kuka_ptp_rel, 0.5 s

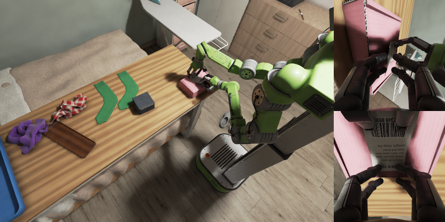R joints -24 32 27 43 137 119 73, 616 33 90, 10 0 -99, 0 100 0, 29, tips 19 -23 147, 18 22 146, -18 23 147, -18 -23 146. L joints -37 -33 41 96 125 66 28, 511 30 109, 85 -2 -52, 53 3 85, 9, tips 18 14 146, 18 -11 146, -18 -14 146, -18 13 146. Torso joints 723. Base. Camera 31 818 1057, 39 -36 -85, -62 -78 5

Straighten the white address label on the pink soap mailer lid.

R: PTP_REL {A1 -0.02, A2 -0.18, A3 0.16, A4 0.15, A5 -0.09, A6 0.14, A7 -0.06}
R: GRIP(31.5)
R: SET_index({index_x 0.0, index_y 0.9, index_z 0.0})
L: PTP_REL {A1 -0.34, A2 -0.86, A3 0.43, A4 0.83, A5 -0.12, A6 0.84, A7 -0.58}
L: GRIP(14.0)
L: SET_thumb({thumb_x 0.0, thumb_y 1.0, thumb_z 1.0})
L: SET_index({index_x 0.0, index_y -1.3, index_z 0.9})
L: SET_middle({middle_x 0.0, middle_y -3.0, middle_z 0.0})
